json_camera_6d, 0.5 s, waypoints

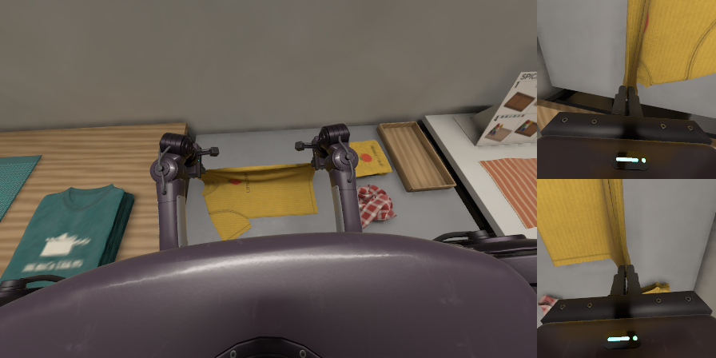R 182 -63 713, -2 28 96, -7 -96 28, 3. L -259 -33 696, -2 28 96, 8 96 -28, 3. Base. Head -6 62. Camera 1482, 0 -47 -88
{"right": {"position": [0.182, -0.063, 0.713], "rotation": [-0.997, 0.061, -0.043, -0.071, -0.958, 0.276], "gripper": 0.003}, "left": {"position": [-0.259, -0.033, 0.696], "rotation": [0.997, -0.068, 0.044, 0.078, 0.958, -0.277], "gripper": 0.003}, "base": [0.000, 0.000, 0.000], "head": [-0.098, 1.080]}

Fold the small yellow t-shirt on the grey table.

{"right": {"position": [0.179, -0.076, 0.762], "rotation": [-0.997, 0.063, -0.039, -0.073, -0.931, 0.358], "gripper": 0.000}, "left": {"position": [-0.262, -0.046, 0.746], "rotation": [0.997, -0.069, 0.039, 0.079, 0.930, -0.358], "gripper": 0.001}, "base": [0.000, 0.000, 0.000], "head": [-0.097, 1.080]}
